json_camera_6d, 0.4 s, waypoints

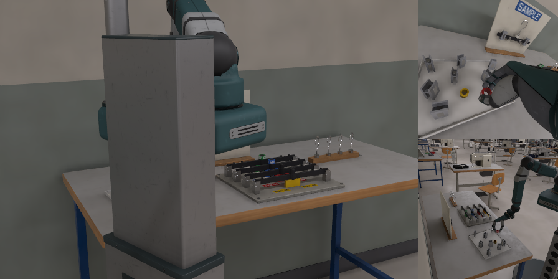R -126 125 1677, -32 90 29, 21 -23 95, 18, tips 15 31 124, 22 62 125, 4 66 125. Base. Camera 593, -1 -97 -23
{"arm": {"position": [-0.126, 0.125, 1.677], "rotation": [-0.922, -0.369, 0.115, 0.211, -0.232, 0.950], "gripper": 0.018, "thumb": [0.015, 0.031, 0.124], "index": [0.022, 0.062, 0.125], "middle": [0.004, 0.066, 0.125]}, "base": [0.000, 0.000, 0.000]}

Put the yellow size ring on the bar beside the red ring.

{"arm": {"position": [-0.042, 0.097, 1.711], "rotation": [-0.875, -0.406, 0.262, 0.373, -0.222, 0.901], "gripper": 0.003, "thumb": [0.016, 0.040, 0.122], "index": [0.021, 0.055, 0.123], "middle": [0.004, 0.062, 0.124]}, "base": [0.000, 0.000, 0.000]}
